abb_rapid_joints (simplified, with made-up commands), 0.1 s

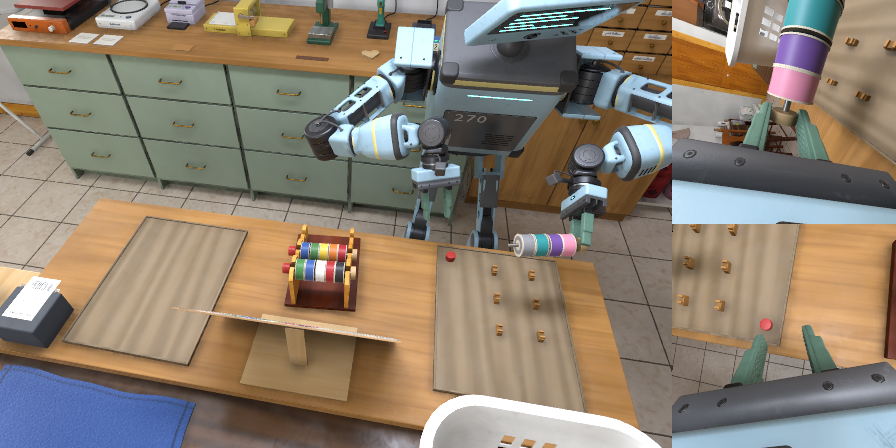R joints 95 44 -62 131 -122 94 57, 480 -144 149, 48 17 -86, 33 -94 0, 44. L joints 133 46 -113 129 -162 69 18, 581 165 205, 92 -11 -38, -39 -10 -91, 30. Torso joints 389. Base. Camera 1302 -279 955, -68 -11 -73, -15 99 0
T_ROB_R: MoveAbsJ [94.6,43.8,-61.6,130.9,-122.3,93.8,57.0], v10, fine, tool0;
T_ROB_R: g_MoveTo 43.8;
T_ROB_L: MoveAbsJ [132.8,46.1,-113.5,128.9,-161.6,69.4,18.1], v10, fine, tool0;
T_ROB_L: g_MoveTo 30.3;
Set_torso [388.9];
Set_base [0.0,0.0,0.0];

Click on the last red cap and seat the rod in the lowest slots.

T_ROB_R: MoveAbsJ [94.5,44.0,-61.5,130.8,-122.2,93.6,56.9], v150, fine, tool0;
T_ROB_L: MoveAbsJ [132.8,46.0,-113.4,128.8,-161.7,69.5,18.3], v150, fine, tool0;
T_ROB_L: g_MoveTo 0.1;
Set_base [-6.3,22.7,0.0];
